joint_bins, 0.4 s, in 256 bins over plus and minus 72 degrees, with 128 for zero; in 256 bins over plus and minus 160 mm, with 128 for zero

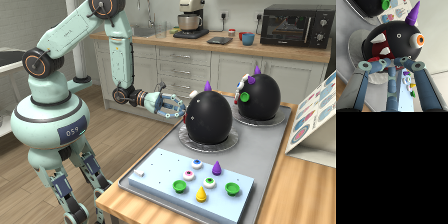R joints -24 44 135 11 -85 58, 511 191 103, 96 22 -17, 27 -83 49, 8, tips 0 -12 146, 11 7 145, -11 6 146. Torso joints 292. Base. Camera 968 -554 561, -51 72 -47, 83 56 -4

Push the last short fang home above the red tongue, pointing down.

129 129 124 127 131 127 24 128 131 127 126 126 126 130 127 126 128 128 128 128
